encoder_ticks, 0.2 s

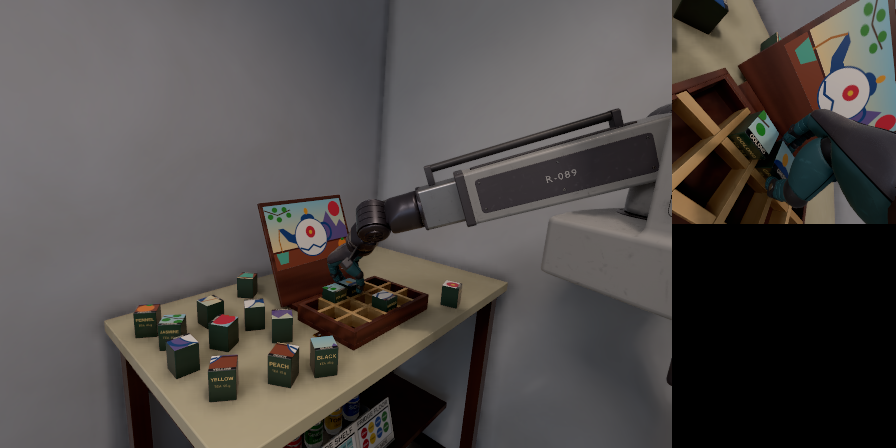R joints -51 70 51 -46 -51 42, 492 375 47, 17 -36 -92, 91 41 1, 37, tips 15 16 122, 24 69 123, 6 69 123, -8 29 64, -17 31 56. Torso joints 690. Base. Camera -277 740 390, 90 -38 -22, -38 -92 4
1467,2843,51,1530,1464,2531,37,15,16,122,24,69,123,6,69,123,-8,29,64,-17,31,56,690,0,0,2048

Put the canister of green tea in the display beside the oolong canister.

1467,2843,52,1531,1464,2530,41,14,14,122,24,71,123,6,71,123,-8,29,63,-18,31,56,690,0,0,2048
